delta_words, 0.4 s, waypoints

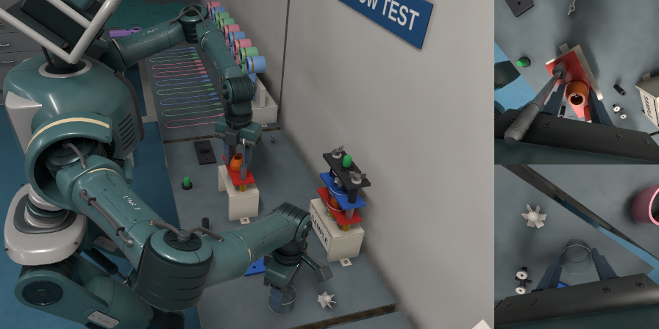R 98 753 580, 0 100 0, -49 0 -87, 54. L -7 648 918, 0 100 0, 91 0 -42, 44. Base. Camera 790, 2 58 81, 100 -3 0

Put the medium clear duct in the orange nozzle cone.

R up 9 tipaway 0 close 4 L up 8 open 6 B500500500
